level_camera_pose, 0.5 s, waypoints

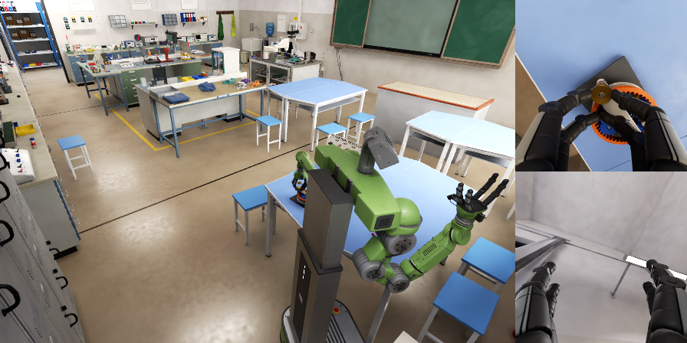R 771 539 818, -7 -99 -10, -96 9 -28, 126, tips 18 -74 147, 18 74 147, -18 74 147, -18 -74 147. L 301 1146 1677, 0 100 0, 100 0 5, 23, tips 19 20 146, 18 -19 147, -18 -9 143, -18 8 143. Base. Camera 1233, 0 51 86, 100 0 0
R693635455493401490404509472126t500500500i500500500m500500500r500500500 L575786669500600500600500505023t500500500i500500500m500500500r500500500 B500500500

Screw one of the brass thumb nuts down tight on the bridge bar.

L576786669500600500598500520029t500503500i500497500m500494501r500506501
